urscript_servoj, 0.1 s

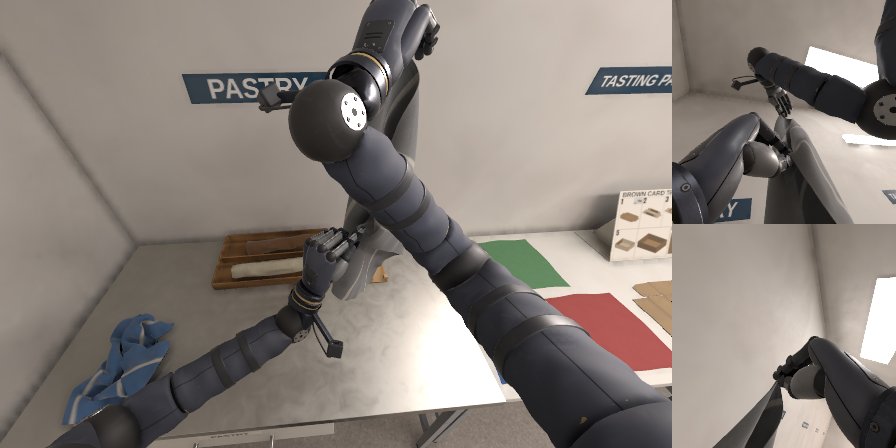R joints 70 3 -42 111 -50 -101 25, 568 -143 1595, 74 -59 -34, 31 -15 94, 0, tips 13 48 123, 23 50 126, 4 49 125, -13 47 122, -27 49 109. L joints 33 19 -64 95 42 50 -11, 489 -87 1322, 58 -77 28, 20 -20 -96, 0, tips 15 -38 125, 17 -52 126, 6 -45 62, -10 -43 56, -22 -42 51. Torso joints 928. Base. Head -6 40. Camera 135 -8 1649, 76 -7 -64, -10 -100 0
servoj([1.2257, 0.0539, -0.7391, 1.9386, -0.8727, -1.7672, 0.4403]) # right
rq_move(255) # right
set_thumb([0.013, 0.048, 0.123]) # right
set_index([0.023, 0.050, 0.126]) # right
set_middle([0.004, 0.049, 0.125]) # right
set_ring([-0.013, 0.047, 0.122]) # right
set_little([-0.027, 0.049, 0.109]) # right
servoj([0.5757, 0.3358, -1.1230, 1.6575, 0.7413, 0.8810, -0.1977]) # left
rq_move(255) # left
set_thumb([0.015, -0.038, 0.125]) # left
set_index([0.017, -0.052, 0.126]) # left
set_middle([0.006, -0.045, 0.062]) # left
set_ring([-0.010, -0.043, 0.056]) # left
set_little([-0.022, -0.042, 0.051]) # left
set_torso([0.928])
set_base([0.000, 0.000, 0.0000])
set_head([-0.0977, 0.6989])

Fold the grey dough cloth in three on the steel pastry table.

servoj([1.1725, 0.0693, -0.6856, 2.0328, -0.7576, -1.7407, 0.4218]) # right
set_thumb([0.018, 0.072, 0.110]) # right
set_index([0.019, 0.032, 0.118]) # right
set_middle([0.005, 0.042, 0.121]) # right
set_ring([-0.013, 0.048, 0.122]) # right
servoj([0.5762, 0.4599, -1.1227, 1.7682, 0.7923, 0.8102, -0.1890]) # left
set_thumb([0.019, -0.072, 0.110]) # left
set_index([0.023, -0.021, 0.109]) # left
set_ring([-0.010, -0.044, 0.056]) # left
set_little([-0.021, -0.042, 0.051]) # left
set_base([0.000, 0.000, -0.0002])
